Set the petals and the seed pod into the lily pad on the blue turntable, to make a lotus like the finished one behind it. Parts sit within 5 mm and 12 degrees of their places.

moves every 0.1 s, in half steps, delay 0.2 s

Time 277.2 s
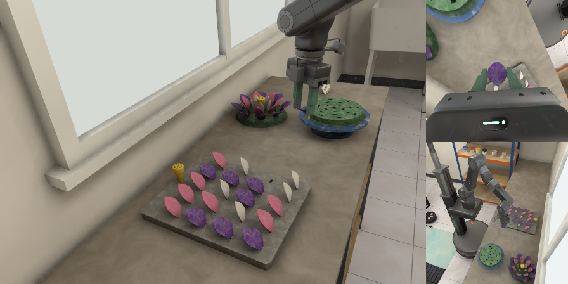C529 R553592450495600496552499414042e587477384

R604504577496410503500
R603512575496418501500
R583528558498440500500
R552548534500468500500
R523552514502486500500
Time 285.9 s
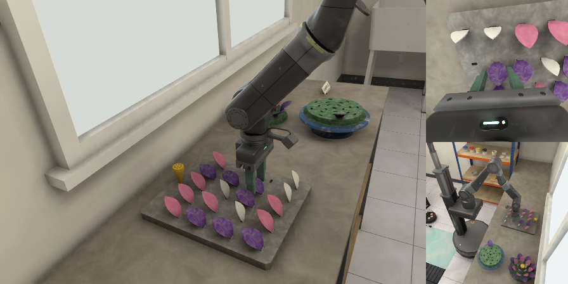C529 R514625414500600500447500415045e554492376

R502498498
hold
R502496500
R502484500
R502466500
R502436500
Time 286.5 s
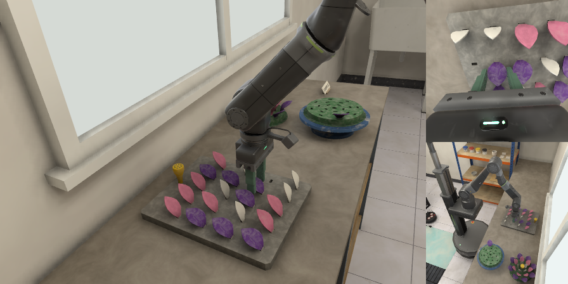C529 R514624414500600500447500415042e555491376

R505408503500496500500
R516392517500484500500
R532392536500472502500
R551414561501462504500
R568440582501454504500
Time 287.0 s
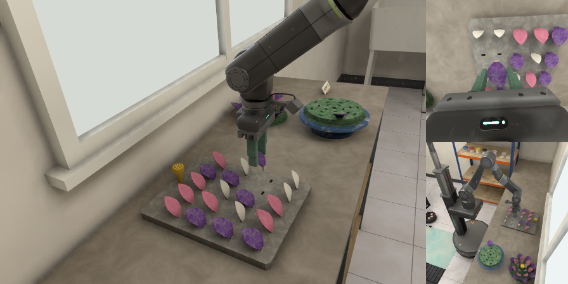C529 R516603417499600501454500411042e566482372

R579470594501450504500
R581488598503448504500
R583498597503450504500
R583498597501450504500
R583498597501448504500
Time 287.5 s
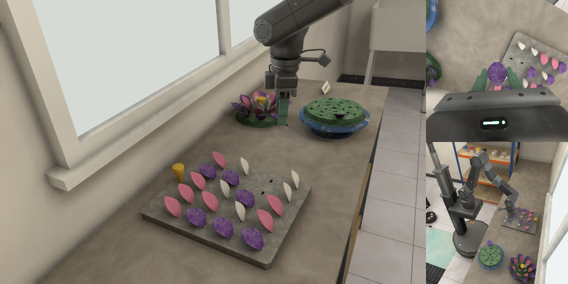C529 R535592440495600500497500400042e580477379

R583500595501448504500
R583500595501450504500
R581500594498452502500
R578510590498458502500
R569524580500466502500
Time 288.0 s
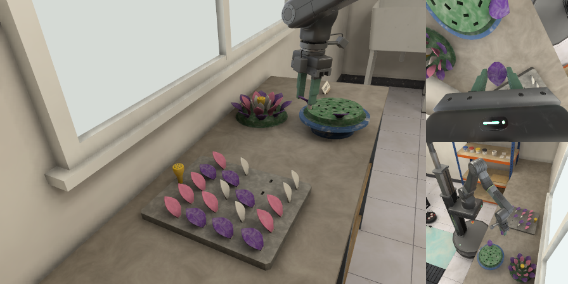C529 R558592467492600496542500409042e588481394

R548540553500478502500
R523550524
R507544505502498500500
R502528500
R502512498
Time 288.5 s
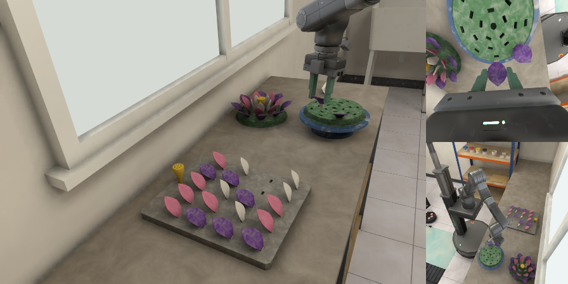C529 R571602482491599493561500421042e591491410

hold
hold
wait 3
R499498494
hold
hold
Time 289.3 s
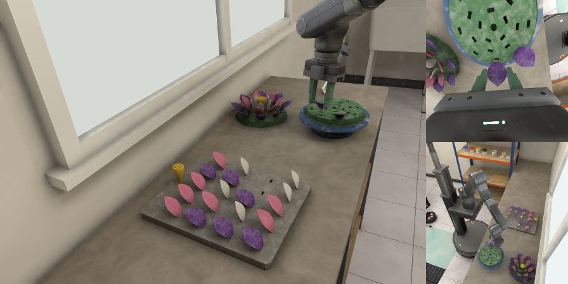C529 R571604482491599493561500421042e591492412

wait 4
R502500498
R500504500
R500506500
R500508498
R502510498
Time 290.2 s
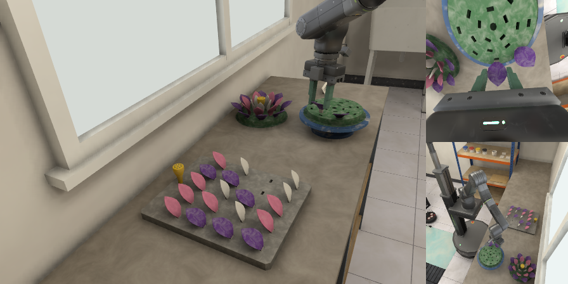C529 R571605482491599493561500421042e590492412

R502510498
R500508498
R500508498
R501508496
R501506496
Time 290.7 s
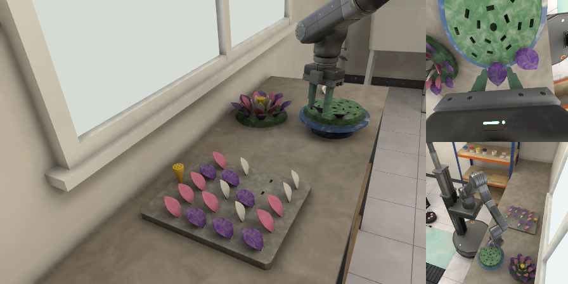C529 R570608482491599493561500421042e590494413

R502502498
R500500498
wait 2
R502498498500500500510
R502498498500500500505
hold
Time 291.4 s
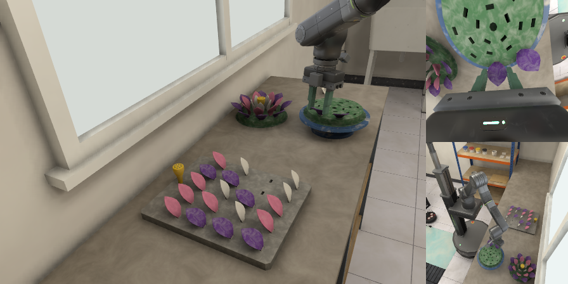C529 R570610482491599493561500421042e589494414

hold
hold
hold
hold
R500486498
R499470496
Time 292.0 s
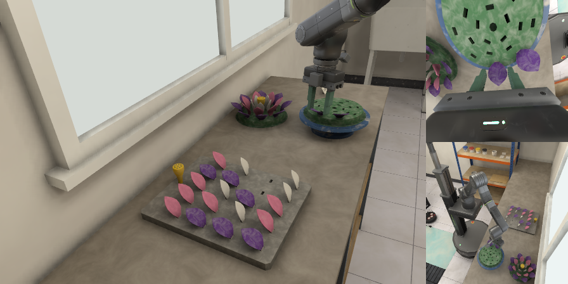C529 R571610482491599493561500421047e589494414

R485448485500504500500
R465432468502510500500
R438444445502524498500
R413468426501540496500
R401488416501548496500
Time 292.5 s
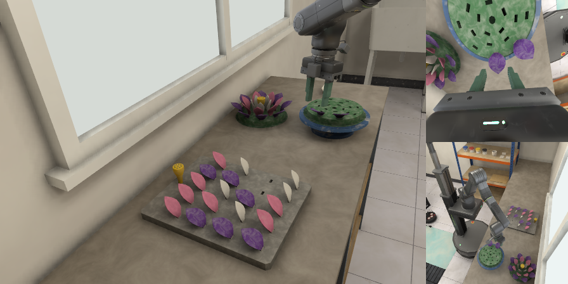C529 R567600479491599494558500419047e590489408

R399496415501552496500
R401498414501552496500
R399498415502552498500
R400498412500552498500
R400498412499554496500
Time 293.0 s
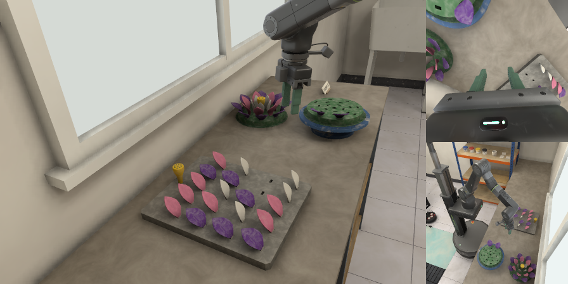C529 R541596458494600499519500402047e580483392

R401502414499554496500
R401508414499552496500
R406524419497550496500
R416542428498544498500
R440556447498532498500
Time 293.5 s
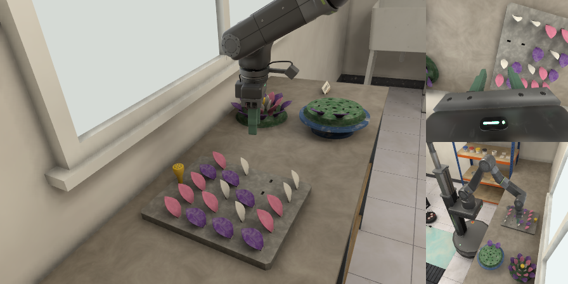C529 R514597435498600501470501405047e567484380

R467562468498518500500
R487552488
R497534496
R502516500500500500500
hold
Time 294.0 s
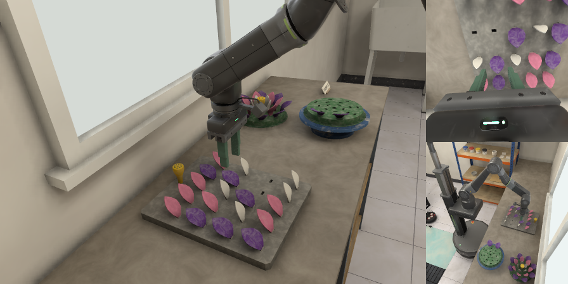C529 R499611423500600500447500415047e554492377

hold
R502498500
hold
hold
R502500502
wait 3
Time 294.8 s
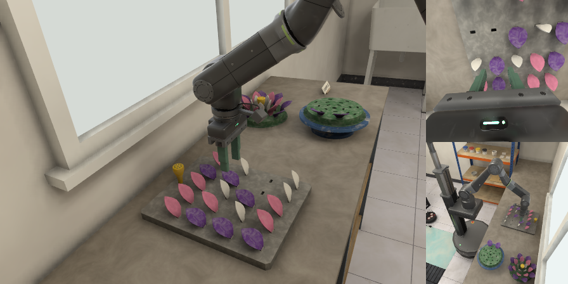C529 R499613423500600500448500415047e553494378

R502512498
R502528498
R502542500
R502546500
R502538500
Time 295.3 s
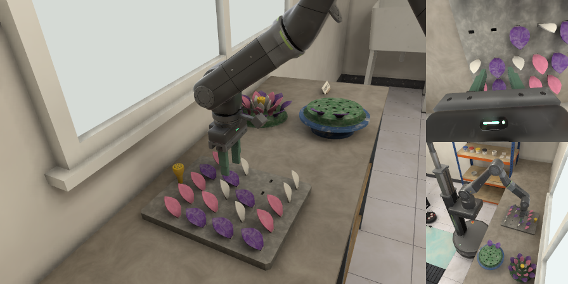C529 R499617423500600500447500415047e551495379

R502524500
R504510499
hold
hold
hold
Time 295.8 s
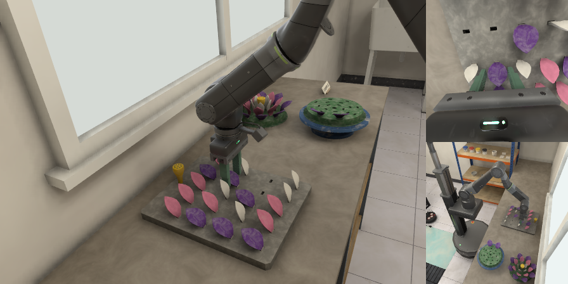C529 R500625423500600500448500415047e548500381

R500498498500500500489
hold
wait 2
R502492500
R502478500
R502452500
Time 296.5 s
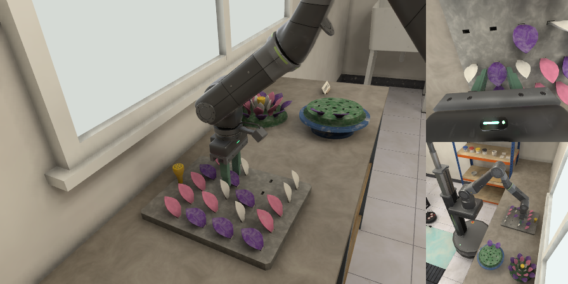C529 R499625423500600500448500415042e548500381

R502422500
R510400508500498502500
R523388524500494502500
R542400546500490502500
R561426569502488502500
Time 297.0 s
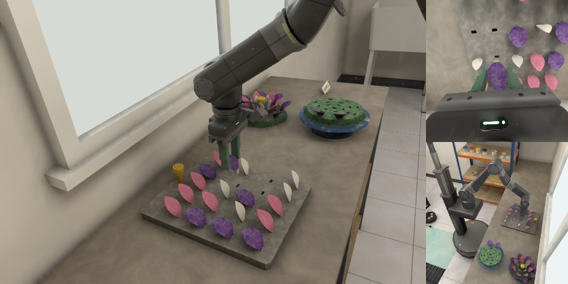C529 R500609424500600500448500415042e555492378

R577456584502486502500
R584478591503484504500
R586492592503484504500
R586498592503484504500
R586500592503484504500
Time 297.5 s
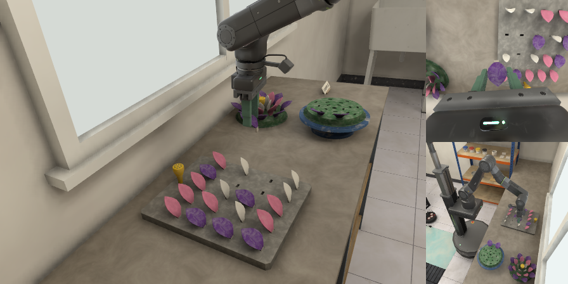C529 R517592443497600501459500409042e570484383

R586500592502486502500
R586498592502486502500
R584498593501484504500
R584498593501484504500
R584498591503484504500
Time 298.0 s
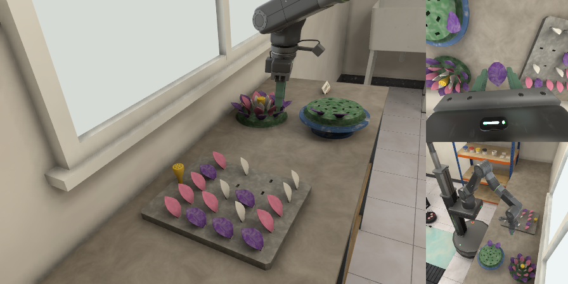C529 R540592468494600502472500404042e579486396

R581504587503486504500
R578516582502490502500
R560532563500494502500
R534548536
R515550513502498500500
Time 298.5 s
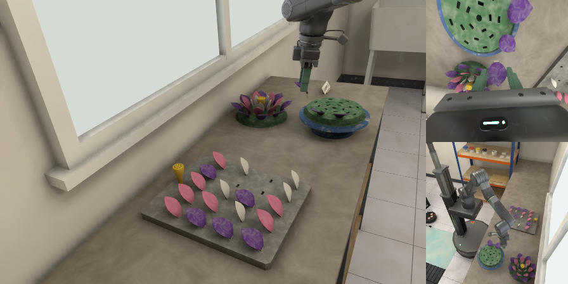C529 R562594493490599501485500401042e588493412

R506536501
R502518498
hold
hold
hold
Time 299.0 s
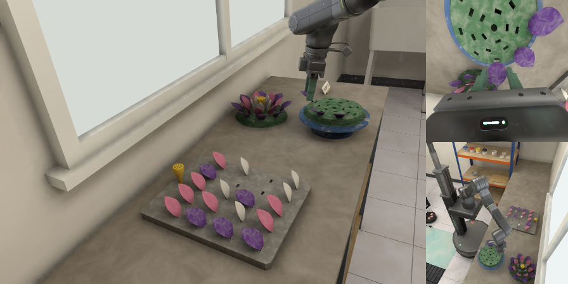C529 R567604499490599501487500401042e589499419

hold
hold
R499496496
hold
R499498496
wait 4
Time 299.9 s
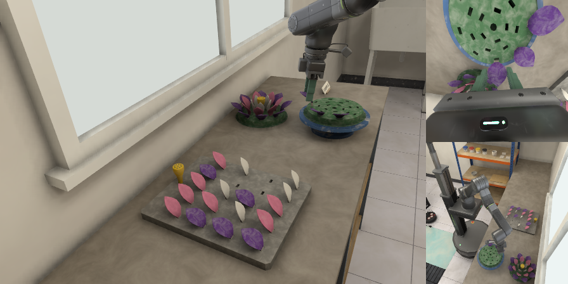C529 R567605498490599501487500401042e588499419

hold
R502500498
R502504498
R499506496
R499508496
R500510498
R502510498
R502508498
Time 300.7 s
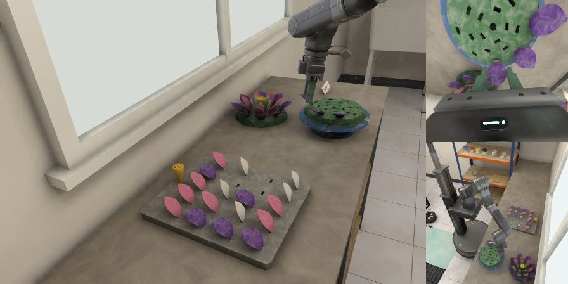C529 R566607498490599501487500401042e588500419

R502508498
R502508498
R502506498
hold
R499500496
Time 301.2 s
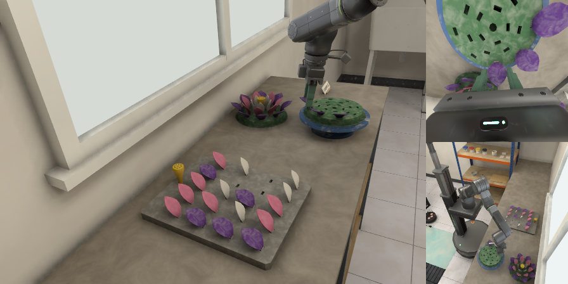C529 R567609498490599501487500401042e588501420

hold
hold
R502498498
hold
R502498498500500500510
R502498498500500500505
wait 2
R500498498
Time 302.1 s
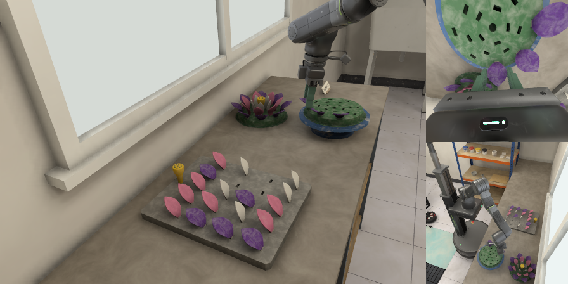C529 R567610498490599501487500401042e588502420

hold
R500496498
R502486498
R499470496
R487448484500502500500
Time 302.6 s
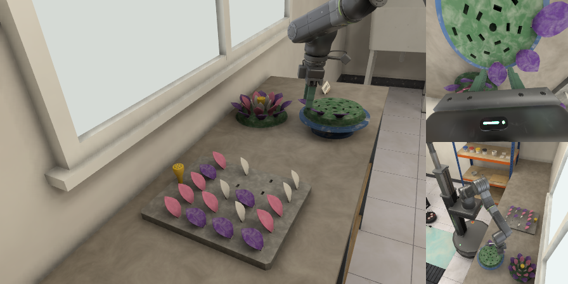C529 R566610498490599501487500401047e588502420

R467430470500504500500
R438442447500508498500
R412470428499514496500
R400490419499518496500
R399496417499518496500
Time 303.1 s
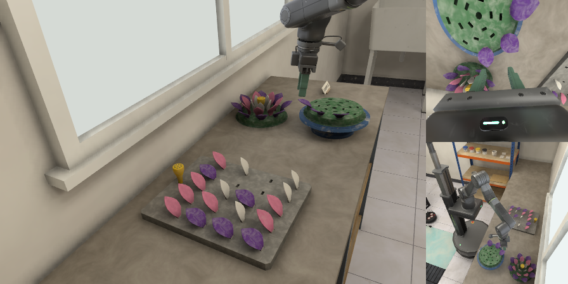C529 R557597490491600501482500402047e586494412

R401498416499518496500
R399498417499520496500
R399496417497520496500
R399498417497518496500
R399500417497518496500
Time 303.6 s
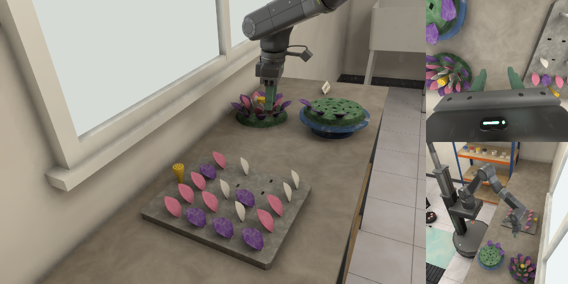C529 R529596468495600502465500406047e573491399

R399498417497518496500
R401502416497518496500
R401508416497516496500
R406524421
R415540432500502500500
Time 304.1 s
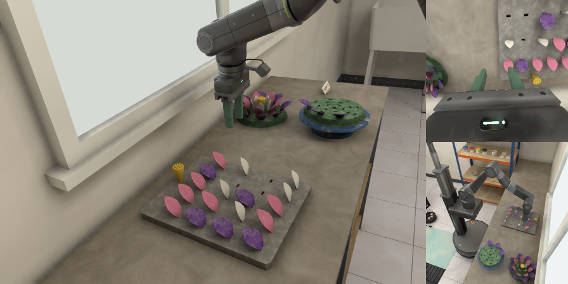C529 R501597446500600500450500414047e560493388

R441556451
R467562470
R487550488
R497532496
R502516500
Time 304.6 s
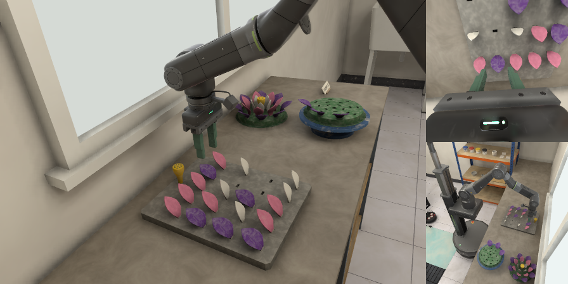C529 R484610432501600500448500415047e546502382

hold
hold
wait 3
R504500501
hold
hold
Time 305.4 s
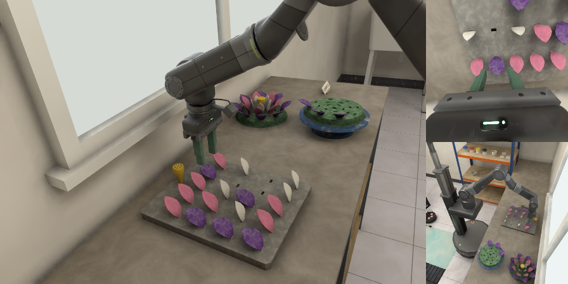C529 R484613432500600500448500415047e545504383

hold
R502512500
R502528500
R502542500
R502546500
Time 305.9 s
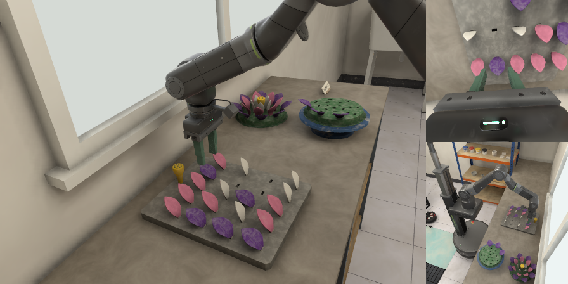C529 R485614432500600500448500415047e544504383

R502538498
R502524498
R500508500
hold
hold
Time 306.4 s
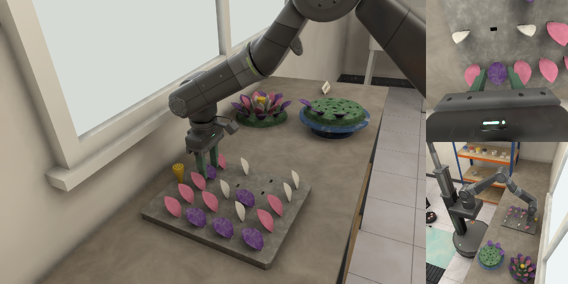C529 R485625432500600500448500415047e541510385

hold
R502500498500502500489
hold
hold
R502498500
hold
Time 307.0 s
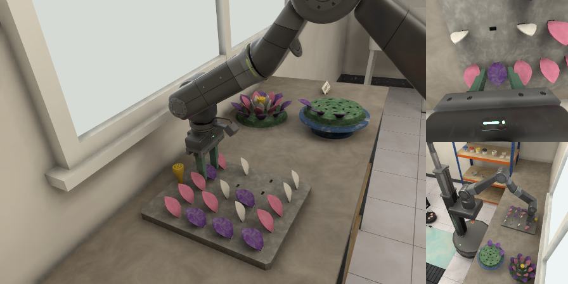C529 R485625432500600500447500415047e541510385

hold
R502490500
R502476500
R502448500
R502416500
R512396510
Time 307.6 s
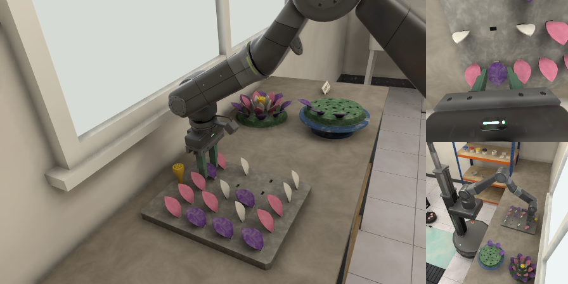C529 R485623432500600500447500415042e542509385

R530388525
R554402544
R576428564500502502500
R592458579500506502500
R597482584502510502500
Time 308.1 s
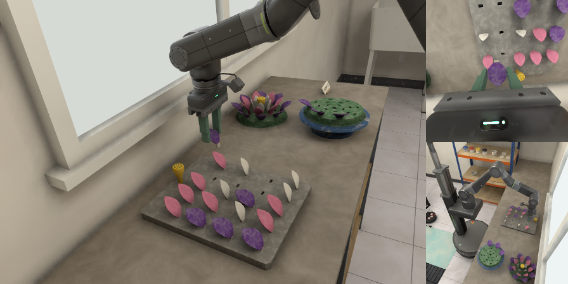C529 R491597438500600500447500415042e553496383

R597494586502514502500
R599498586502514502500
R599498586503514504500
R599498586505514503500
R599498586505514503500
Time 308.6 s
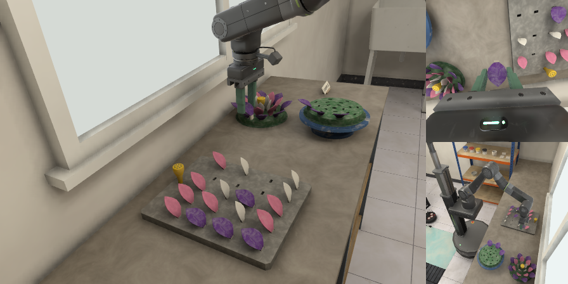C529 R516592461498600501439499421042e566491393

R599498586504512501500
R599498586504512501500
R597498584503514504500
R599500584503514504500
R599498584504514501500
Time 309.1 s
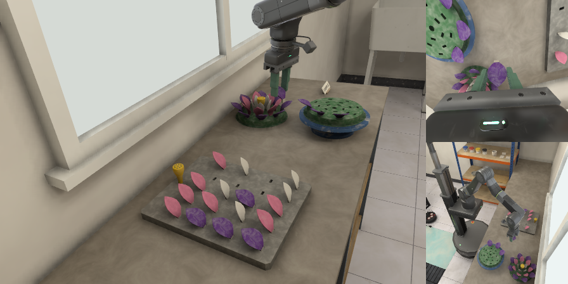C529 R543592485495600505430500429042e578492405

R597504582504512501500
R589514578504510501500
R572530561502508502500
R544548534
R519550512
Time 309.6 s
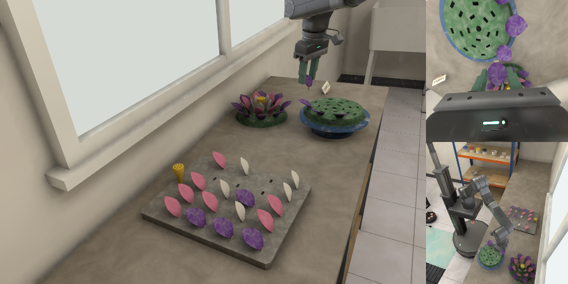C529 R569594508494600508422500438042e589499419

R505538503
R502520498
hold
hold
hold
